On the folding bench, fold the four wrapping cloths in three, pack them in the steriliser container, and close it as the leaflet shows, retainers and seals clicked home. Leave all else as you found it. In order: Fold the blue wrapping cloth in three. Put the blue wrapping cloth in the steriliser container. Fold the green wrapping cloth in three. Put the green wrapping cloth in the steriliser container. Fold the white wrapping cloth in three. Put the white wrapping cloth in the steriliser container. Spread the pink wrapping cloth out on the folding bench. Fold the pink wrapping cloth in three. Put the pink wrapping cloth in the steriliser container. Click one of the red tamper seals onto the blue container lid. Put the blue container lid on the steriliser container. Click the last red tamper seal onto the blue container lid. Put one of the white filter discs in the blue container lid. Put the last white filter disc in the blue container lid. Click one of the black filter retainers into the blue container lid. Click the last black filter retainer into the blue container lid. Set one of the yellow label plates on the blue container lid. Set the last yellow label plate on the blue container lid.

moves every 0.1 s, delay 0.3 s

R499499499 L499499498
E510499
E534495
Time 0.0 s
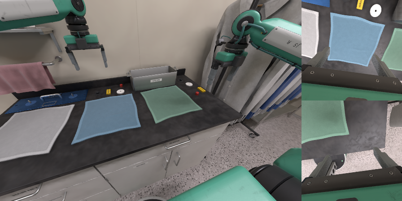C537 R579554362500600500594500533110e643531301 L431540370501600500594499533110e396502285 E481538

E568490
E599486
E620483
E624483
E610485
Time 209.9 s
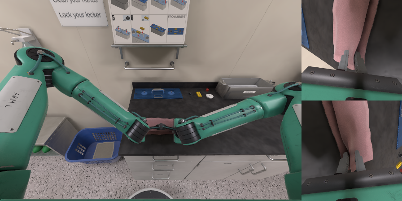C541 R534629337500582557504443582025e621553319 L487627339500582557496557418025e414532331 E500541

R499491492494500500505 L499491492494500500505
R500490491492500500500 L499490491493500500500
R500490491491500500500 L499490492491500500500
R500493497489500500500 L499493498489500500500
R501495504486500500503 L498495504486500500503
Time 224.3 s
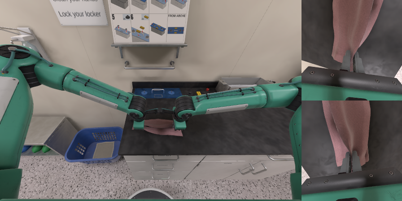C541 R534625340501597523500477597004e623546316 L485624340500597523500523403008e402529326 E500541

hold
R499501497505500500500 L499502497
R499503495510500501500 L499504496
R500504493512500500500 L500505495
R500504493512500500500 L500504495
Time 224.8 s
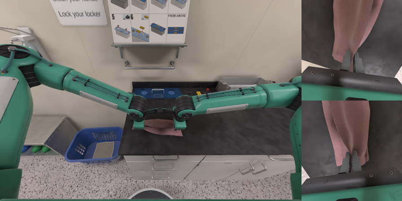C541 R534625340501597524500476597004e623547316 L485624340500597524500524403008e403529326 E500541

R499503494512500500500 L499504495
R499503494511500500500e495504504 L499505496
R499503493511500500500e496507504 L500505496
R499502494511500500500e496510504 L500504496
R500501495507500500500e496506503 L500502497
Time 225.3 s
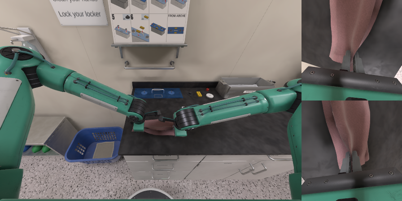C541 R534627337500590544500456590004e622550317 L485626338500597524500524403008e403531327 E500541

R500500498503500500500e499502501 L500500498
hold
hold
hold
hold
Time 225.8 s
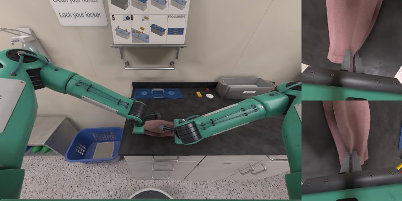C541 R534629335500584555500445584004e621553318 L485629337500597524500524403008e404532328 E500541

R499498499500500500510
R499498498500500500512
hold
R500499498500500500508
R500499498
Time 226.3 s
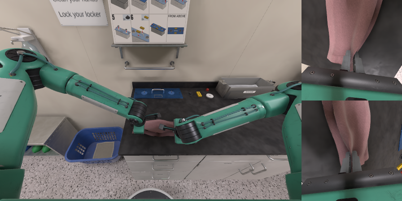C541 R534628335500584554500446584016e621552318 L485628337500597524500524403008e404532328 E500541

R499498497500500499505
R499494495497500499500
R499491493495500500505
R500489492494500500500
R500490492492500500500
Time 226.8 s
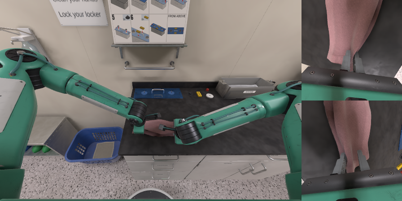C541 R534627334500585553500447585029e621552318 L485628337500597524500524403008e404532328 E500541

R500494497489500500500
R500497503487500500504
R500498506486500500500
R500498506486500500500
R501498506486500500500
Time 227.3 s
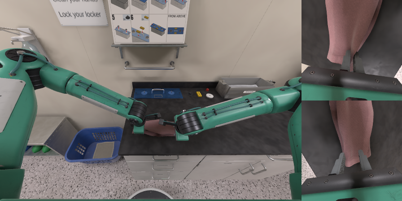C541 R534624332500593537500463593038e623547316 L485628337500597524500524403008e404532328 E500541

R501498506486500501500e500496499
R500498503491500501500e498496500
hold
hold
hold
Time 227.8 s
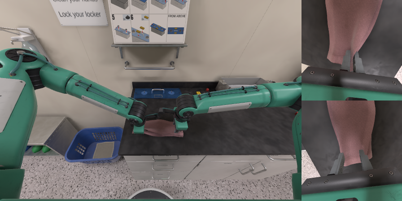C541 R534623335500599514500486599038e624545315 L485628337500597524500524403008e404532327 E500541

R499505498500500500503
R499510496
R499511496
R499510496
R498511495
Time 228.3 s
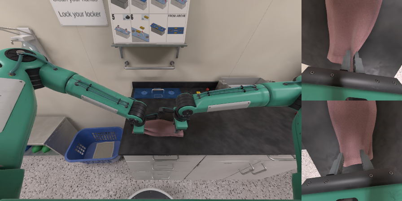C541 R534625335500599514500486599041e623546316 L485628337500597524500524403008e404532328 E500541

R498510495
R499506497
hold
hold
hold
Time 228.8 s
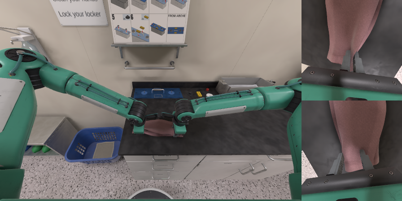C541 R534630333500599514500486599041e623549317 L485628337500597524500524403008e404532327 E500541

hold
R500501499
hold
R500501499
hold
R499501499
hold
R500502499
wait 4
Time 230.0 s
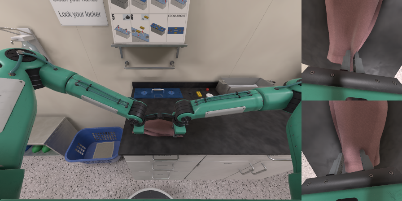C541 R534631333500599514500486599041e623549317 L485628337500597524500524403008e404532328 E500541

hold
R500501499501501499500
R500501499501501499495
R499502499
hold
R500501499501500500500
R500501499501500500495
hold
R499502500501500500500
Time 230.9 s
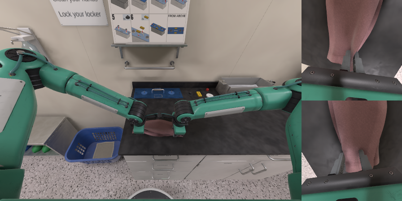C541 R534631333501599515500485599036e622549317 L485628337500597524500524403008e404532328 E500541

hold
R500501500501500500496
hold
R499501500501500500500
hold
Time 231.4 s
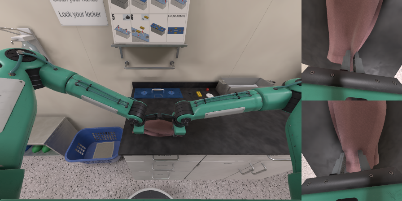C541 R534631333501599516500484599028e622549318 L485628337500597524500524403008e404532328 E500541

R500502499501500500495
hold
R500501499501500500500
hold
R500502500501500500496
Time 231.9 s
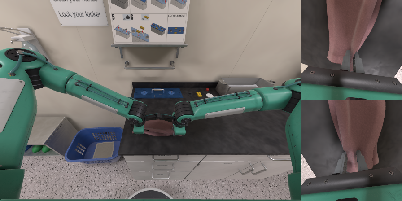C541 R534631333501599517500483599024e622549317 L485628337500597524500524403008e404532328 E500541

hold
hold
hold
R499502499501500500495
hold
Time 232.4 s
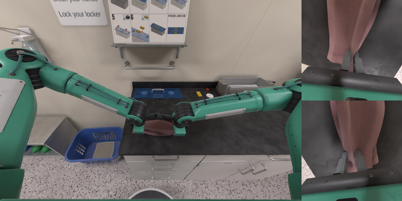C541 R534631334501598519500481598020e622550317 L485628337500597524500524403008e404532328 E500541

R500502499
hold
R500501499501500500495
hold
R500502499
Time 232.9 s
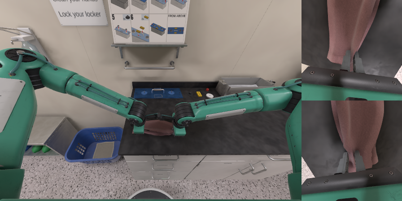C541 R534631334501598520500480598016e622550317 L485628337500597524500524403008e404532328 E500541

hold
R500502499500500500494
R500502499500500500494
hold
hold
